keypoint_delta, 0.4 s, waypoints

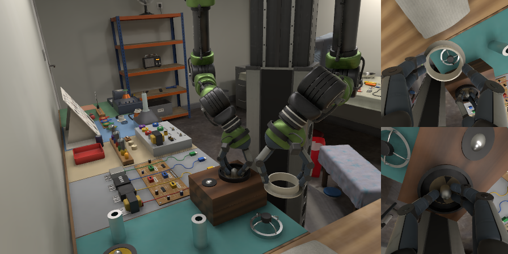R 113 451 786, -4 100 2, -88 -5 47, 22, tips 0 -19 146, 12 20 146, -12 20 146. L 204 371 593, 0 100 0, -99 0 12, 67, tips 0 42 145, 12 -42 147, -12 -42 147. Base. Camera 1327, -2 35 94, 100 7 0

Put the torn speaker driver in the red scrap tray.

R500500500481499510519501489t500512497i500491498m500491498 L500500500515500498486500502t500486498i500513499m500513499 B500500500
